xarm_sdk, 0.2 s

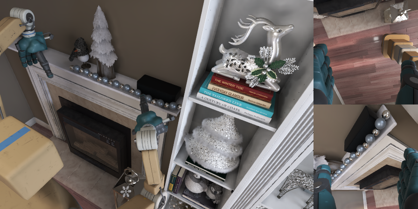R 572 -24 1420, 73 54 -41, -2 -59 -81, 156, tips 0 -96 181, 43 93 184, 14 93 184, -14 93 184, -43 93 184. L 377 615 1496, 0 0 -100, 0 -100 0, 156, tips 0 97 180, 43 -93 183, 14 -93 183, -14 -93 183, -43 -93 183. Camera 13 -455 2107, 61 44 -66, 63 -77 8
right.set_servo_cartesian([572.0, -23.6, 1419.7, -116.9, -25.0, -41.5])
right.set_gripper_position(850)
right.move_thumb(0.0, -95.9, 180.6)
right.move_index(42.7, 92.9, 183.6)
right.move_middle(14.2, 92.9, 183.6)
right.move_ring(-14.2, 92.9, 183.6)
right.move_little(-42.7, 92.9, 183.6)
left.set_servo_cartesian([377.0, 615.1, 1496.4, -180.0, 0.1, -0.1])
left.set_gripper_position(850)
left.move_thumb(0.0, 96.6, 180.2)
left.move_index(42.7, -93.4, 183.4)
left.move_middle(14.2, -93.4, 183.4)
left.move_ring(-14.2, -93.4, 183.4)
left.move_little(-42.7, -93.4, 183.4)

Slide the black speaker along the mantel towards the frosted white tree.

right.set_servo_cartesian([599.4, -0.1, 1439.0, -119.1, -34.1, -37.9])
right.move_thumb(0.0, -95.8, 180.6)
right.move_index(42.7, 92.8, 183.7)
right.move_middle(14.2, 92.8, 183.7)
right.move_ring(-14.2, 92.8, 183.7)
right.move_little(-42.7, 92.8, 183.7)
left.set_servo_cartesian([376.8, 614.8, 1496.4, -180.0, 0.0, -0.1])
